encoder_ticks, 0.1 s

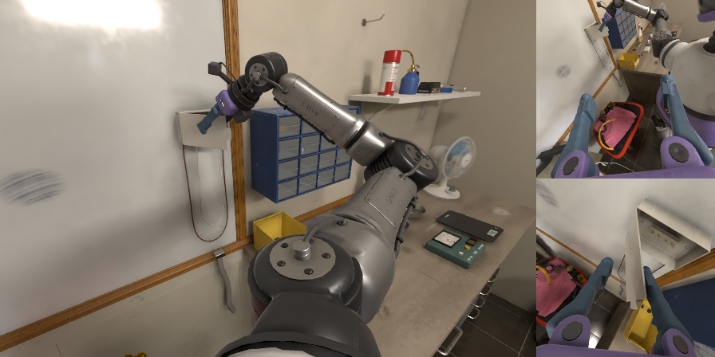R joints 84 123 -50 107 -87 69 12, 303 -681 1288, 74 -33 -58, -40 -91 0, 40. L joints 77 28 -19 109 -56 86 -9, 335 88 1374, -22 -92 -34, -97 23 1, 100. Torso joints 268. Camera 55 -91 1395, 16 -91 -38, -99 -17 0
3002,3443,1480,3265,1059,2831,2189,40,2920,2369,1827,3290,1410,3023,1946,100,268

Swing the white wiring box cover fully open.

2931,3415,1546,3349,945,2876,2413,40,2921,2368,1827,3289,1410,3024,1947,100,267
